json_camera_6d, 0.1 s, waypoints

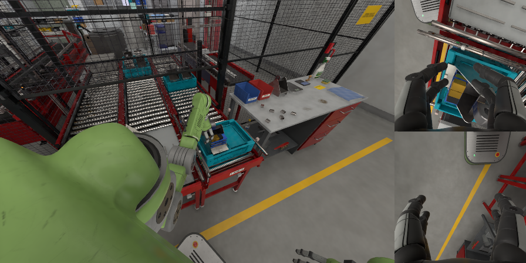R 434 509 461, 0 70 72, -73 -49 47, 126, tips 18 -74 147, 18 74 147, -18 74 147, -18 -74 147. L 44 40 820, 9 75 65, -62 -47 62, 48, tips 18 32 147, 18 -32 147, -18 -32 147, -18 32 147. Base. Head 43 46. Camera 883, 0 -70 -72
{"right": {"position": [0.434, 0.509, 0.461], "rotation": [-0.682, 0.524, -0.510, -0.731, -0.490, 0.475], "gripper": 0.126, "thumb": [0.018, -0.074, 0.147], "index": [0.018, 0.074, 0.147], "middle": [-0.018, 0.074, 0.147], "ring": [-0.018, -0.074, 0.147]}, "left": {"position": [0.044, 0.040, 0.820], "rotation": [-0.777, 0.463, -0.427, -0.624, -0.470, 0.624], "gripper": 0.048, "thumb": [0.018, 0.032, 0.147], "index": [0.018, -0.032, 0.147], "middle": [-0.018, -0.032, 0.147], "ring": [-0.018, 0.032, 0.147]}, "base": [0.000, 0.000, 0.000], "head": [0.750, 0.799]}

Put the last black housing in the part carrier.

{"right": {"position": [0.434, 0.509, 0.461], "rotation": [-0.682, 0.525, -0.510, -0.731, -0.490, 0.474], "gripper": 0.126, "thumb": [0.018, -0.074, 0.147], "index": [0.018, 0.074, 0.147], "middle": [-0.018, 0.074, 0.147], "ring": [-0.018, -0.074, 0.147]}, "left": {"position": [-0.062, 0.086, 0.803], "rotation": [-0.552, 0.612, -0.566, -0.823, -0.290, 0.489], "gripper": 0.049, "thumb": [0.018, 0.032, 0.147], "index": [0.018, -0.033, 0.147], "middle": [-0.018, -0.032, 0.147], "ring": [-0.018, 0.031, 0.146]}, "base": [0.000, 0.000, 0.000], "head": [0.747, 0.799]}
